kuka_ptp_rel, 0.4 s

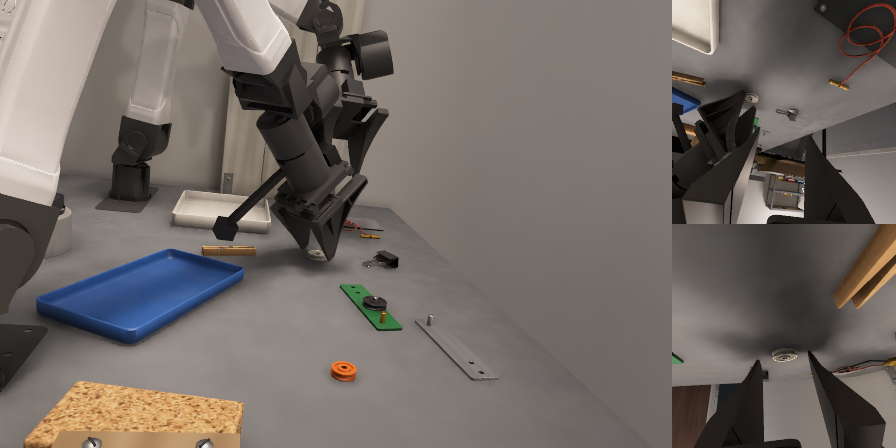R joints 53 21 110 11 103 14, 357 44 778, 54 35 -77, -56 83 -2, 53. L joints 11 7 104 49 56 -55, 400 165 868, 17 -61 -78, 96 29 -2, 53. Camera 240 -649 993, 19 95 -24, 98 -16 14

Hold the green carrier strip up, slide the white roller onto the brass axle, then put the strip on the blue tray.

R: PTP_REL {A1 -0.05, A2 0.86, A3 0.03, A4 -1.73, A5 -0.20, A6 -0.22}
